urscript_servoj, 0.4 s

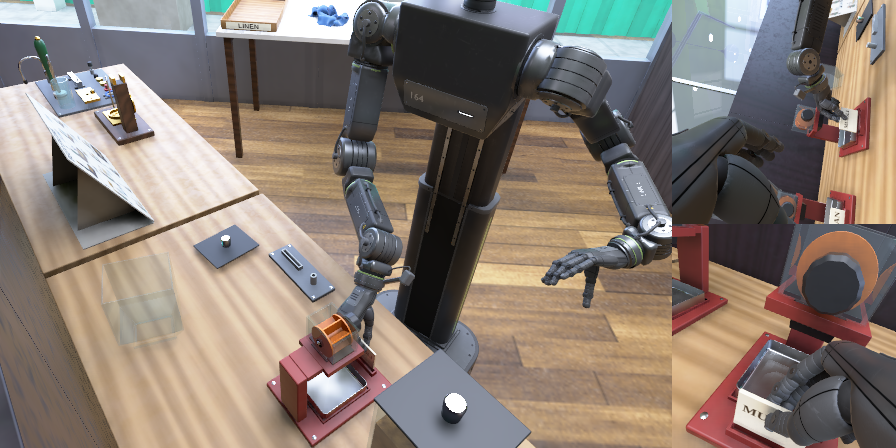R joints 16 -1 -50 78 -18 -54 81, 487 94 75, 12 40 -91, 97 -25 2, 0, tips 13 34 105, 20 45 105, 6 45 106, -8 33 49, -17 32 45. L joints -55 11 48 120 -61 63 54, 227 374 219, 72 -3 -69, -40 80 -45, 81, tips 13 10 103, 18 -89 104, 3 -90 105, -11 -90 102, -24 -88 86. Torso joints 867. Camera 998 377 880, -62 -45 -64, -62 78 5
servoj([0.2779, -0.0245, -0.8672, 1.3680, -0.3172, -0.9496, 1.4116]) # right
rq_move(255) # right
set_thumb([0.013, 0.034, 0.105]) # right
set_index([0.020, 0.045, 0.105]) # right
set_middle([0.006, 0.045, 0.106]) # right
set_ring([-0.008, 0.033, 0.049]) # right
set_little([-0.017, 0.032, 0.045]) # right
servoj([-0.9661, 0.1956, 0.8406, 2.0988, -1.0651, 1.0993, 0.9493]) # left
rq_move(0) # left
set_thumb([0.013, 0.010, 0.103]) # left
set_index([0.018, -0.089, 0.104]) # left
set_middle([0.003, -0.090, 0.105]) # left
set_ring([-0.011, -0.090, 0.102]) # left
set_little([-0.024, -0.088, 0.086]) # left
set_torso([0.867])

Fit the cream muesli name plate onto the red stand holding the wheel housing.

servoj([0.2934, -0.0194, -0.9006, 1.3217, -0.3392, -0.9232, 1.4733]) # right
rq_move(254) # right
set_thumb([0.015, 0.050, 0.098]) # right
set_index([0.018, 0.039, 0.103]) # right
set_middle([0.005, 0.038, 0.103]) # right
set_ring([-0.008, 0.034, 0.049]) # right
